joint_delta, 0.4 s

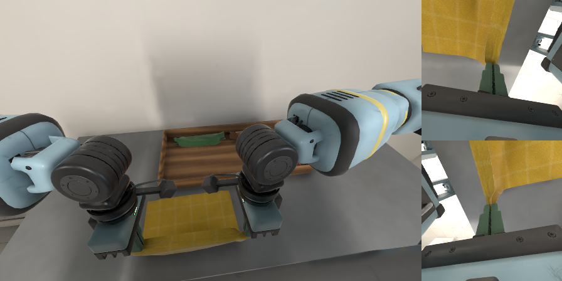R joints 122 34 -102 135 105 -78 7, 268 -108 126, -21 0 -98, 98 0 -21, 2. L joints 120 39 -100 137 105 -81 6, 268 132 127, -22 1 -98, -98 0 22, 2. Torso joints 454. Base. Head -7 45. Camera 166 -10 512, 71 -9 -70, -12 -99 0

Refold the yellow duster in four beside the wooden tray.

R479496500428520481432501 L481502498431517482430501 B500500500 E501500
